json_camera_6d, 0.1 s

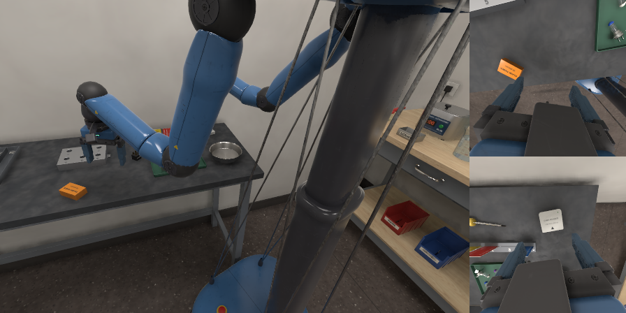R -139 -221 1198, -17 74 65, 85 -23 48, 94. L -430 10 790, -13 82 56, 99 9 10, 94. Base. Camera 608, 8 -84 -54
{"right": {"position": [-0.139, -0.221, 1.198], "rotation": [-0.502, -0.634, 0.588, 0.848, -0.228, 0.478], "gripper": 0.094}, "left": {"position": [-0.430, 0.010, 0.790], "rotation": [-0.033, -0.565, 0.825, 0.991, 0.085, 0.099], "gripper": 0.094}, "base": [0.000, 0.000, 0.000]}

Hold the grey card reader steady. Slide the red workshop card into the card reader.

{"right": {"position": [-0.141, -0.203, 1.229], "rotation": [-0.492, -0.648, 0.581, 0.853, -0.226, 0.471], "gripper": 0.094}, "left": {"position": [-0.414, -0.012, 0.826], "rotation": [0.114, -0.549, 0.828, 0.987, 0.156, -0.032], "gripper": 0.094}, "base": [0.000, 0.000, 0.000]}
